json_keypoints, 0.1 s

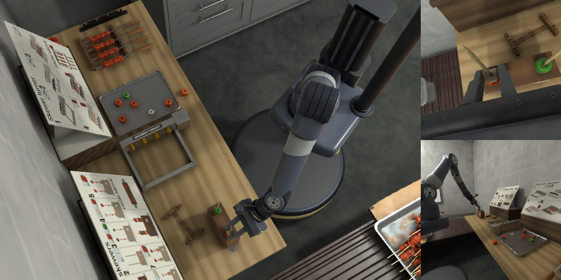R 606 58 129, 61 -26 -75, -39 -92 0, 26. Base. Camera 904 178 1621, -31 -23 -92, -62 78 2
{"arm": {"points": [532.8, 89.5, 218.8, 614.9, 79.5, 128.9, 596.9, 37.3, 128.8]}, "base": [0.0, 0.0, 0.000]}

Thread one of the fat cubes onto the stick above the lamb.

{"arm": {"points": [533.2, 89.2, 218.8, 616.6, 82.6, 128.7, 595.7, 34.0, 128.6]}, "base": [0.0, -0.1, 0.000]}
